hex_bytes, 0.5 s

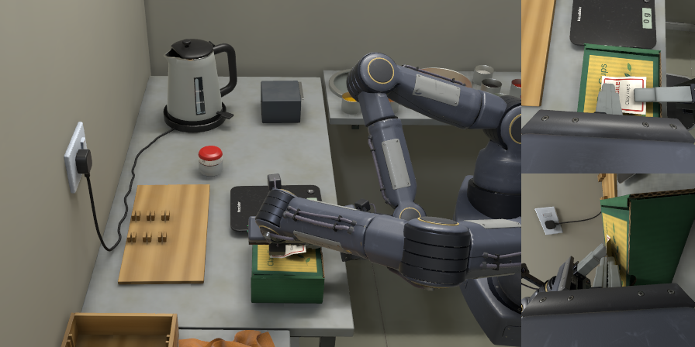R 91 960 1088, -97 22 -7, 22 98 0, 0. L 38 960 1090, 0 81 58, 100 0 -1, 0. Base. Camera 1046, 0 58 81, 100 -1 0

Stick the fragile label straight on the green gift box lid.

8067C77FD7FD8037F7E16800800800800800800FEE800800800
